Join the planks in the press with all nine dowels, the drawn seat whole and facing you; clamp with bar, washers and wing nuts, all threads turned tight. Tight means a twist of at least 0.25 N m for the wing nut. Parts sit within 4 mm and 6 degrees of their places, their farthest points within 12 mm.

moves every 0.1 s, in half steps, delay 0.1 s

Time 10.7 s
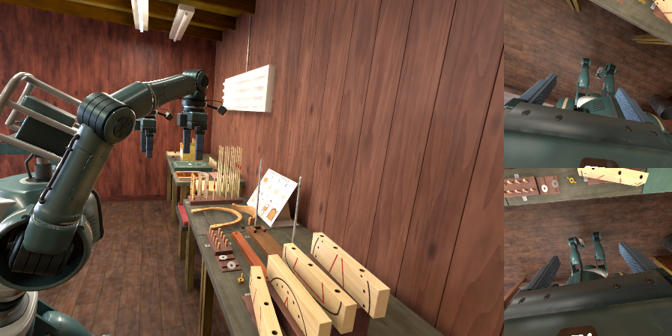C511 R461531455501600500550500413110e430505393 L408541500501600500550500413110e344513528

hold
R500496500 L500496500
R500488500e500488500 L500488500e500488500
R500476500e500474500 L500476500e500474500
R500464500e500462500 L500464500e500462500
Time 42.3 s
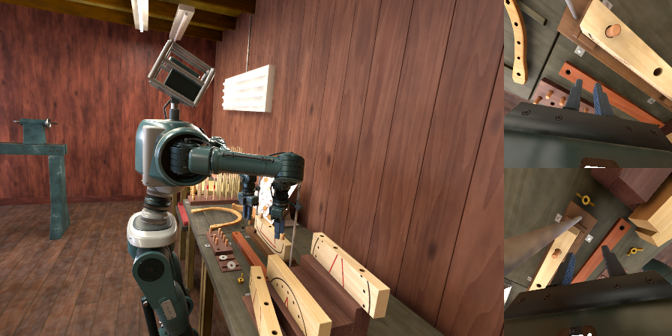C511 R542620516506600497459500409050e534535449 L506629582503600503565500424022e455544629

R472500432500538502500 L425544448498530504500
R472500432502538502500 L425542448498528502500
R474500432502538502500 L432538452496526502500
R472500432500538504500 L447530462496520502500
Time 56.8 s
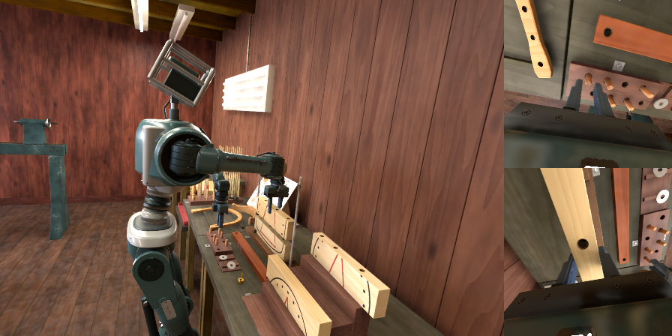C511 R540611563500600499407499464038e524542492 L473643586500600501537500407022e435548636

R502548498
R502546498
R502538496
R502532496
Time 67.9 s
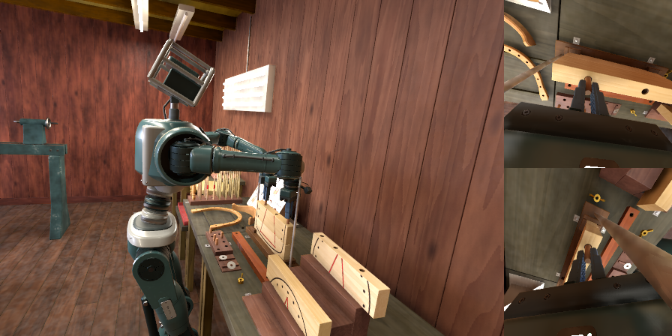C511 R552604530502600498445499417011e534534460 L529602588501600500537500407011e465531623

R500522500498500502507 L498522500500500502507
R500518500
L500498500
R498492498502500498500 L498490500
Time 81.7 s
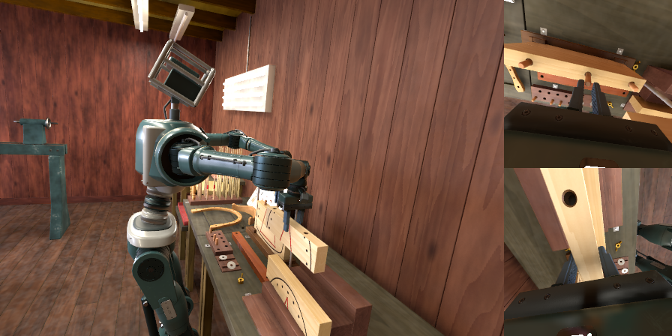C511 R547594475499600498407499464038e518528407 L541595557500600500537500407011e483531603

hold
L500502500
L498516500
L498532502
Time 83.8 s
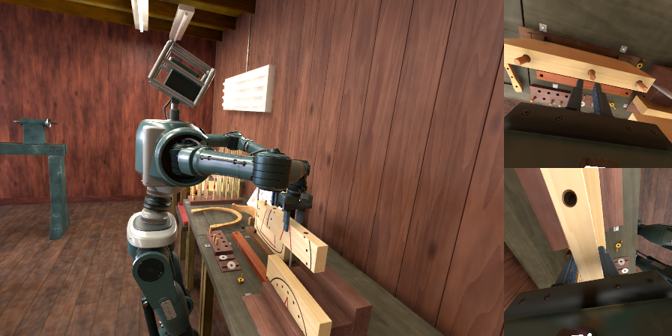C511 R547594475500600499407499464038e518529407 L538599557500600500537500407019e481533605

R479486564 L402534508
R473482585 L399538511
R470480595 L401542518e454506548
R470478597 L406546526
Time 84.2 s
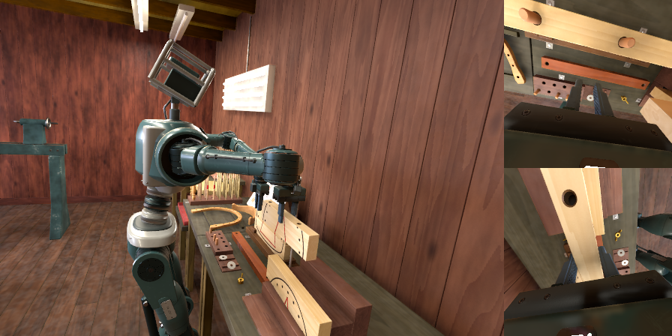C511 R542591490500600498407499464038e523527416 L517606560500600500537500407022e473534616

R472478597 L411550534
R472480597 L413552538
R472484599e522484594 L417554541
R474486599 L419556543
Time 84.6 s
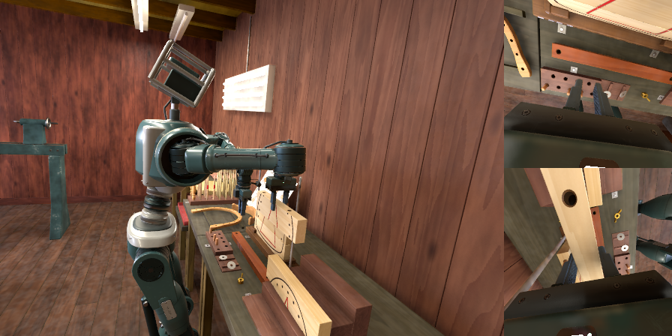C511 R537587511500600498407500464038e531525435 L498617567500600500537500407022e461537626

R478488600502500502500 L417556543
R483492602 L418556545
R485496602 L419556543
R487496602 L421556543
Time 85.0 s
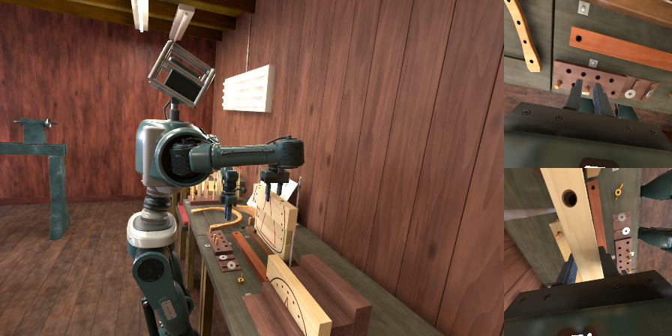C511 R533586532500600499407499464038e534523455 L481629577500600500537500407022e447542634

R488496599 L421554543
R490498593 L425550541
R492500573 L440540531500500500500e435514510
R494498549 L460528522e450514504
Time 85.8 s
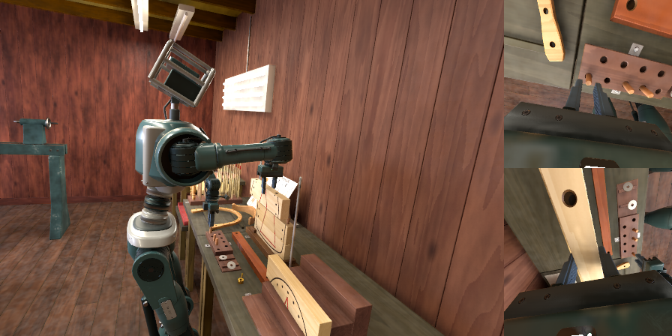C511 R530586557500600499407499464038e529525483 L461643588500600500537500407022e424547639

hold
hold
R519500510
R538502523
R547506530
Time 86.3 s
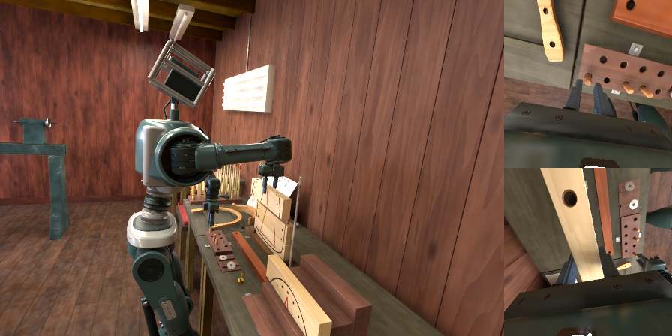C511 R532586559500600499407499464038e528525484 L461643587500600500537500407022e424547639

R543508528
R528514518
R510520505
R502522500
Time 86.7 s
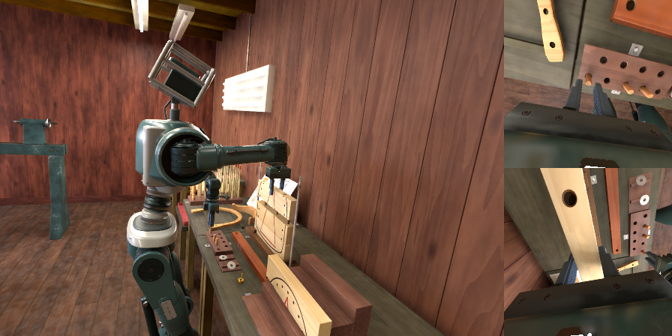C511 R539589564500600499407499464038e526528490 L461643588500600500537500407022e424547639

R500524498
R502530496
R501540494
R501550494
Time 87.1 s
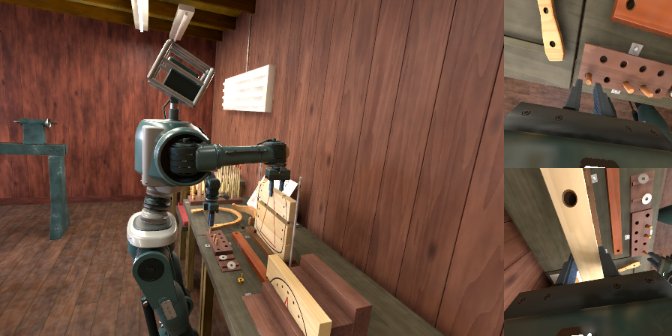C511 R539590564500600499407500464038e525529491 L461643587500600500537500407022e424547639

R502552496
R502542496
R502534496
R502534496
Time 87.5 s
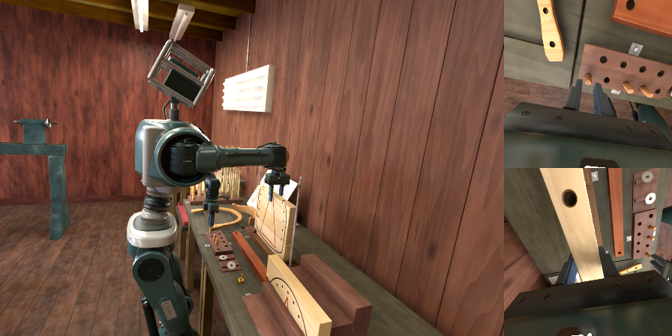C511 R539596564500600500407500464038e526532490 L461643587500600500537500407022e424547639

hold
hold
R502516496
R500504498498500500512
R500500498
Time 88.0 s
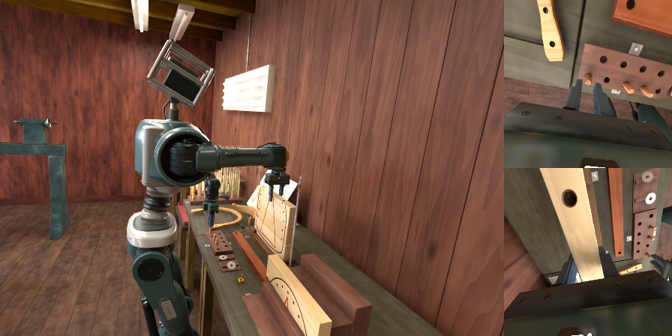C511 R539596564500600499407500464038e526532490 L461643587500600500537500407022e424547639

hold
hold
R500496500 L500504500
R500480500 L500518500
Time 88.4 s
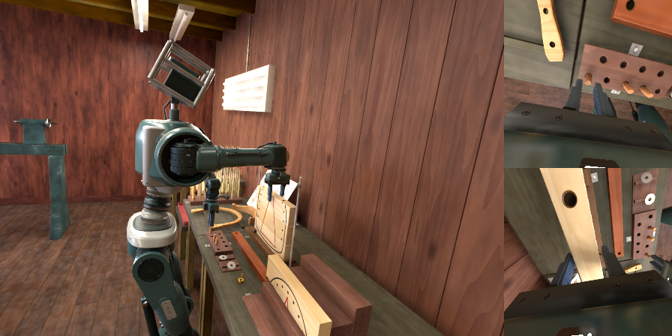C511 R539596563500600499407500464050e526532490 L461643587500600500537500407022e424547639

R500460500 L500530500
R498452496500498500500 L500536500
R495456488500494500500 L500534500500500500478
R485470469500482500500 L500522498
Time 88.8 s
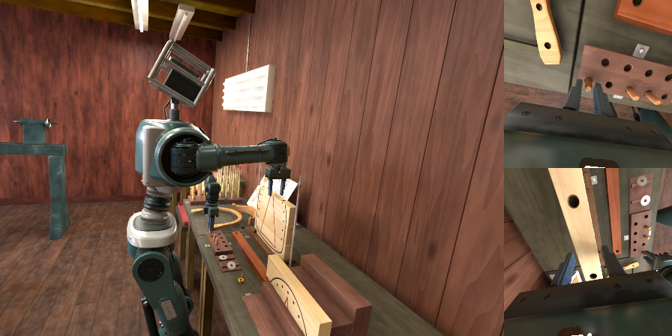C511 R539588563500600499407500463050e526529490 L461649588500600500537500407020e426550638

R478484450500470500500
R471496438500464500500 L500502500
R469502438500464500500
R467508441500462500500
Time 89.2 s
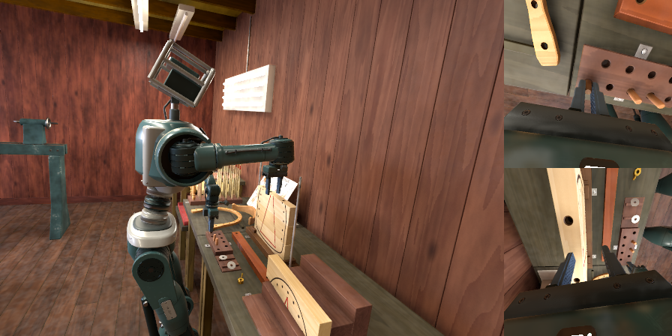C511 R534585553501600499417500444050e530525480 L461651587500600501537500407011e427551637

R463514443500462502500e513498445
R457526447498464502500e510504453
R452538454498464500500e507510465
R447556462500462500500
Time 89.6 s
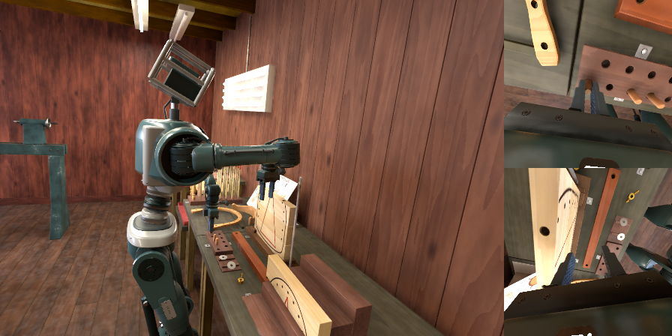C511 R526589541500600499435499424050e533525468 L461651587500600501537500407011e428551637

R441568467500462502500
R437574471500464502500
R434578474500464502500
R434580476500464500500
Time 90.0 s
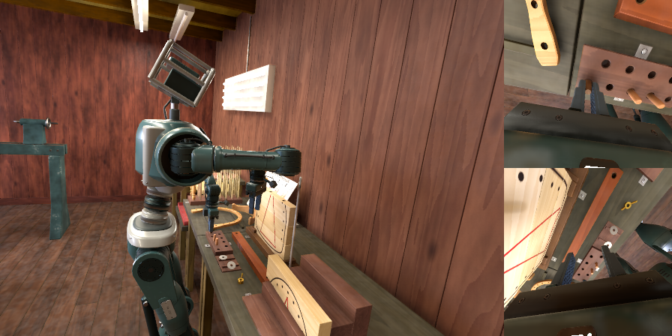C511 R513604534500600499459499409050e534531464 L461651587500600501537500407011e428551637

R436578477500464500472
R435576486500462500500
R438570499500462502500
R439564517500462502500
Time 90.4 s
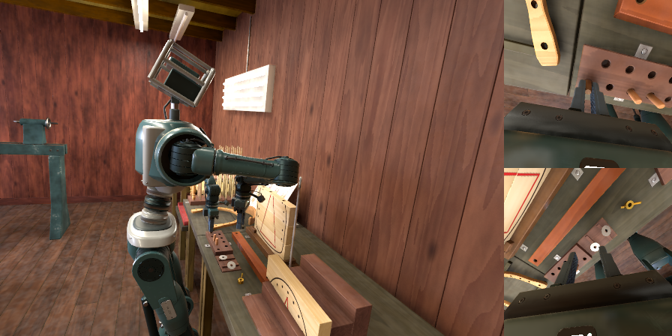C511 R501618531500600499481499402041e533541467 L461651587500600501537501407011e428551637

R443560535500464500500
R446556545500464500500
R444554549500464500500
R448552549502464500500
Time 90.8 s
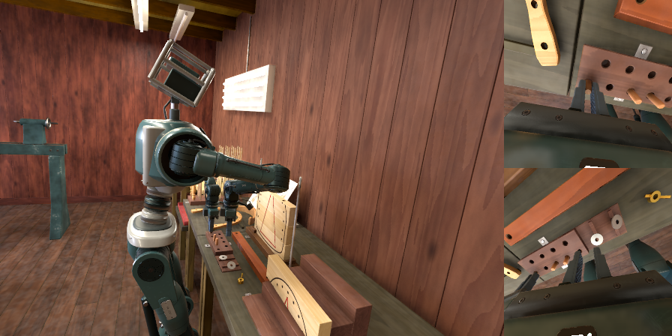C511 R488633538500600498512498401022e529550480 L461651587500600500537500407011e428551637

R448550547502466500500
R459540538500474502500
R474526526500482500500
R487514513
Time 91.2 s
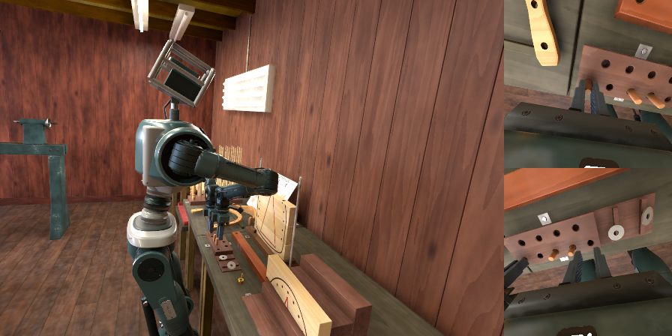C511 R479642546500600498532498405022e521557492 L461651587500600500537500407011e428551637

hold
R500500500500500502500
hold
hold
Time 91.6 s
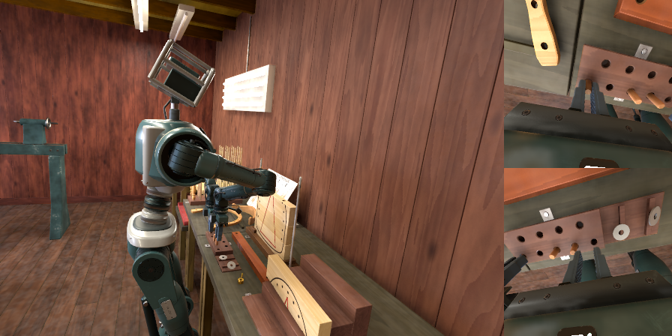C511 R477644548500600498536499407022e519558494 L461651587500600500537500407011e428551637

L500480500
L502452502
L510422503500496500500
R500500502 L520404504500490500500
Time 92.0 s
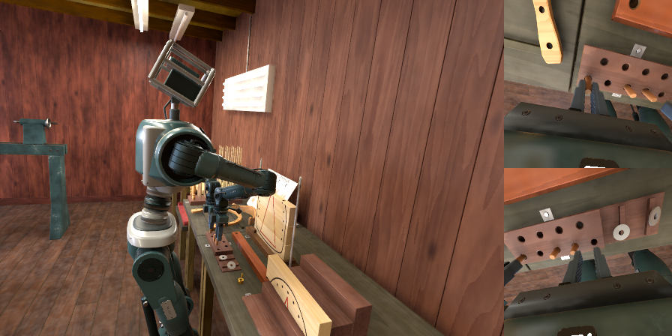C511 R477644548500600498536499407022e519558494 L462644588500600500537500407011e426549638

R495504514 L539400507500482500500
R490508529 L555402509500476500500
R491510535 L563404513500474500500e518462500
R492512529 L561408513500474500500
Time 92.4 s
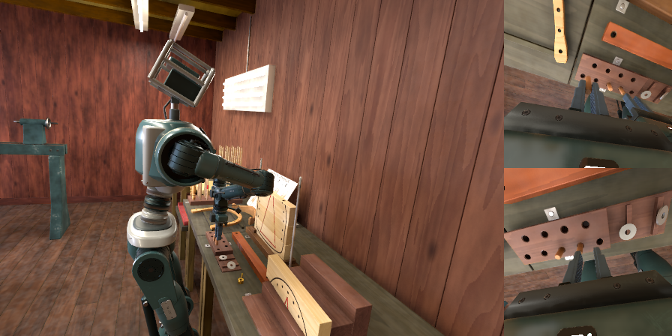C511 R476645552500600498536499407022e517559497 L470623589500600500550500413011e422541640

R494520519502500500500 L563406513500472500500
R499528506 L563408511500472502500
R500532500 L565406512500470500500
R500528500500500500478 L563408513500470500500
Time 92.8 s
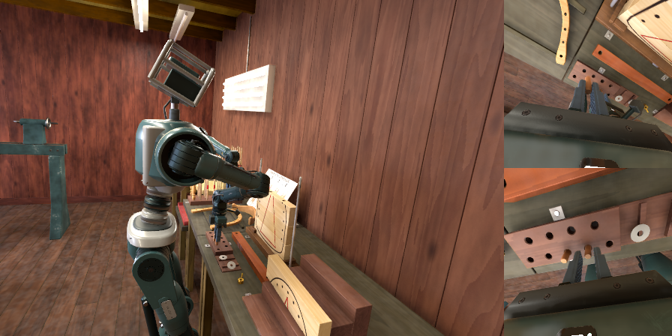C511 R475649555500600499536499407022e514562499 L484603591500600500566500425011e427534639

R498516500 L561410513502472500500e537458491
L563408513502472500500
L563408513500472500500
L565408512500472500500
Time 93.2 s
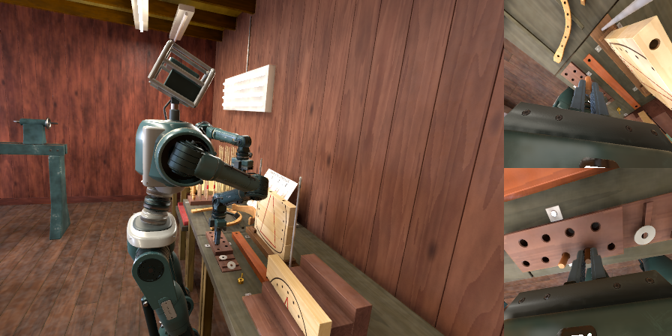C511 R475652555500600499536499407011e513564500 L497583594500600500580500441011e434526638

L569416514500470500500
L577430513500468500500
L586466515500466500500
L588504517502466500500
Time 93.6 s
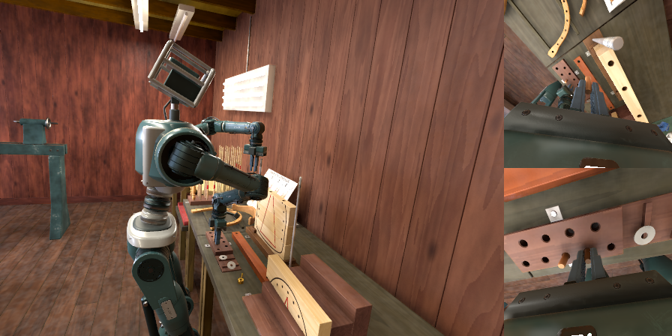C511 R475652555500600499536499407011e513564500 L510567596500600500590500457011e445519633

L571528514502474500500
L547534510502484498500e529506485
L521524506502492498500
hold
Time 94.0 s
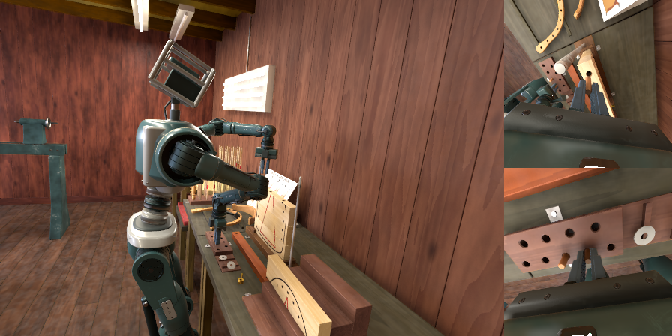C511 R475652555500600499536499407011e513564500 L525571599500600500597500476011e456519628

L500502500
hold
R500496500 L500502500
R500480500 L499516494
R502456500 L497530490
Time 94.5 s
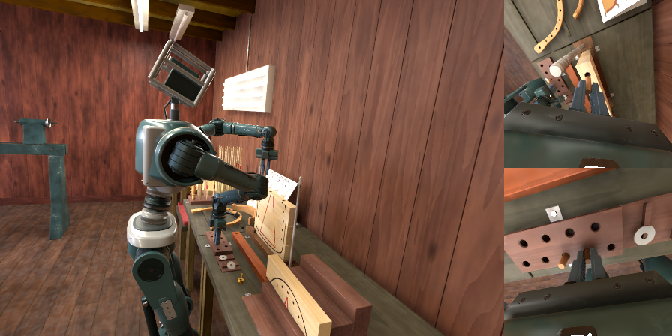C511 R475652555500600499536499407011e513564500 L526571599500600501597500477011e456519628

R510428497500502500500 L497534492
R524410494500504498500 L500530498
R543408488500508500500 L500524500498500500500
R559416483500510500500 L500518500
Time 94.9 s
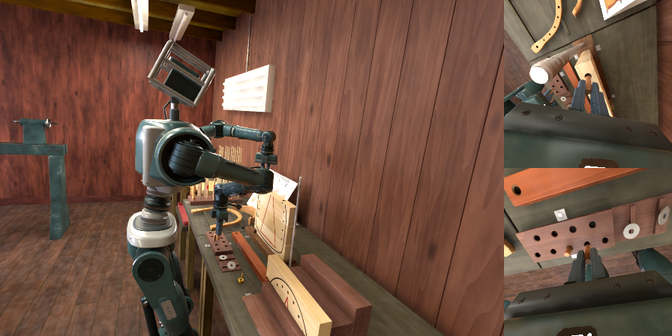C511 R477638554500600499535499406011e518555498 L525578598500600501597500477011e457522628

R571418480500512500500 L500518500
R570420478498514500500 L500516498
R570420478498514500500 L500512500
R573420480500514498500 L500512500
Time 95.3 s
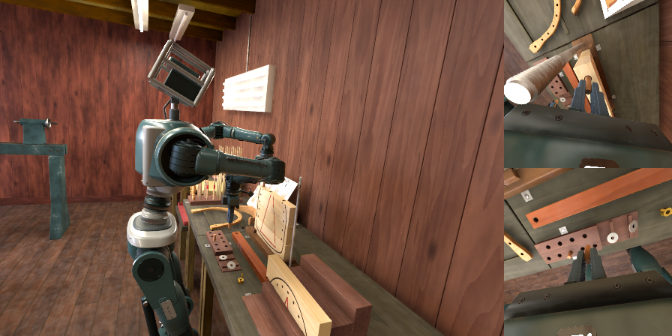C511 R489622551500600500528500404011e526544488 L525580598500600500597500477011e457523628

R573422480500514498500
R571422480498512500500
R573422482498512500500
R575424484500514500500
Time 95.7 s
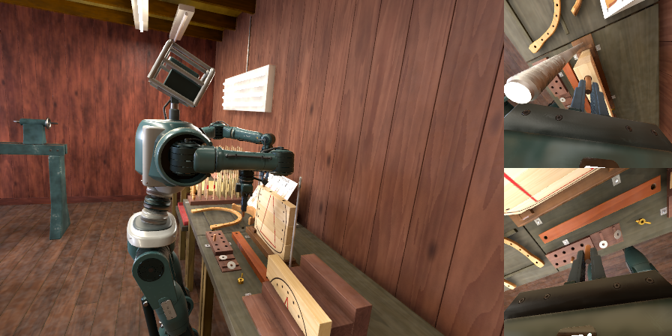C511 R505603546500600499517499401011e531534477 L525580598500600500597500477011e457523628

R579428487500514500500
R584432491500514500500
R588438496498514498500
R595442502498514498500
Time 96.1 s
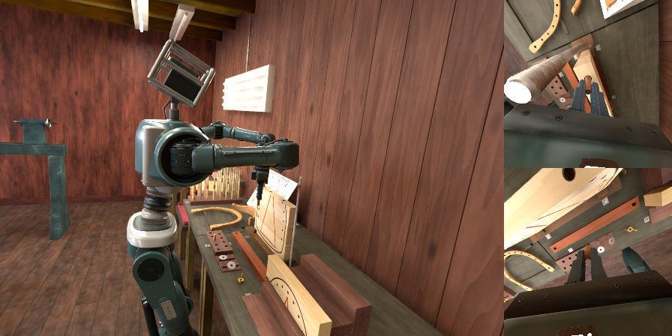C511 R521587542500600499507500400011e533526468 L525580598500600500597500477011e457523628

R597450508500512500500
R593456510500512500500
R573466510500510498500
R549478508500508498500
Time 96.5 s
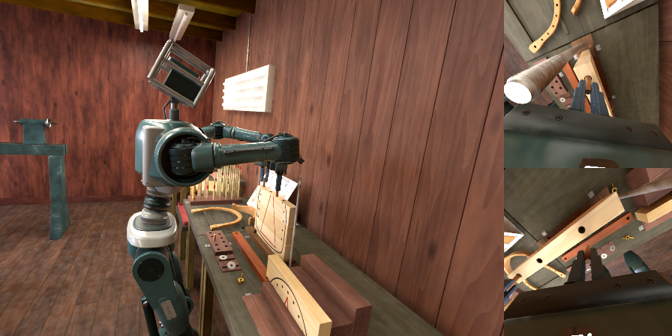C511 R539577543499600499498499400011e532522469 L525580598500600500597500477011e457523628

R526492504
R510498501
hold
hold
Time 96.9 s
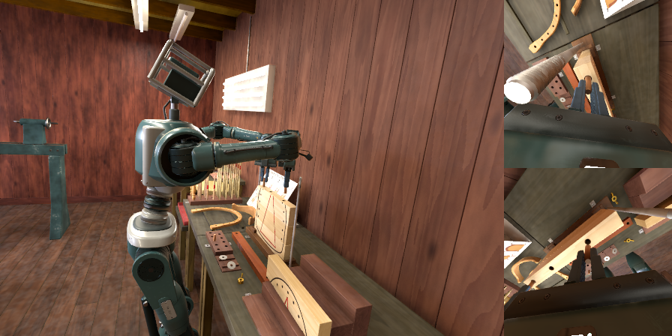C511 R548573543500600499493499400011e532521471 L525580598500600500597500477011e457523628

hold
hold
R502502502
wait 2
R502502502
hold
R500504502
R498518500
R496532500e502506498
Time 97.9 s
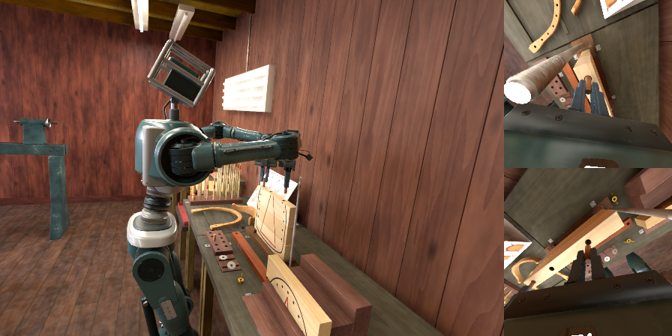C511 R548573544500600499493499400011e532521471 L525580598500600500597500477011e457523628

R498534500
R500530502
R502526500
R502520500
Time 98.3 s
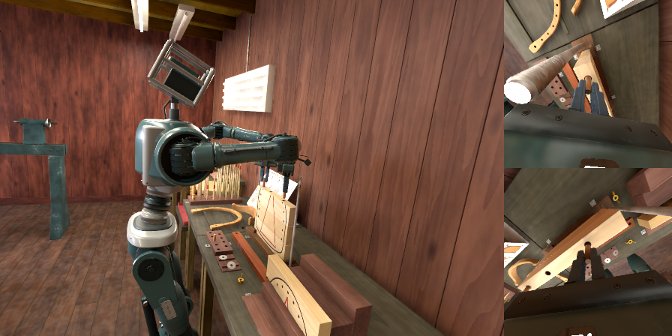C511 R547578544500600499494499400011e532523471 L525580598500600500597500477011e457523628

R502518500
R500516502
R500512502
hold
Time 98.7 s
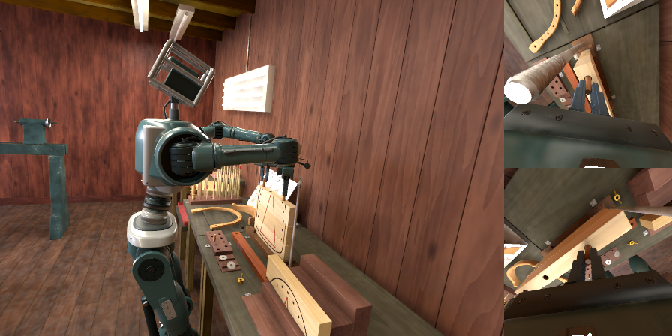C511 R547582544500600499493499400011e532525470 L525580598500600500597500477011e457523628

hold
R500516500 L500518500
R502520500500500502510 L500522500500500500510
R502522500500500502507 L500522500500500502507
R502518500 L500516502
hold
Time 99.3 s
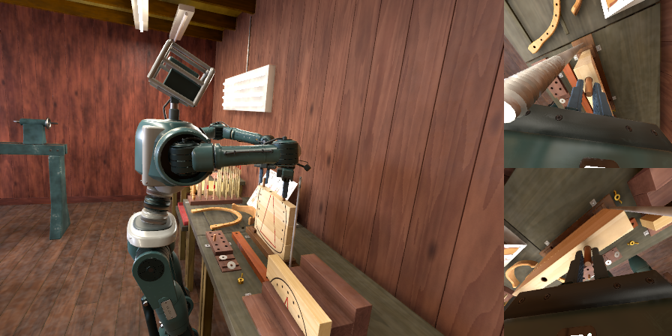C511 R547585544500600499493499400021e532526470 L525583598500600501597500477021e457524628

R498490498 L498492500
R500464500 L500466500
R502442502 L502442500
R500452502 L500450500
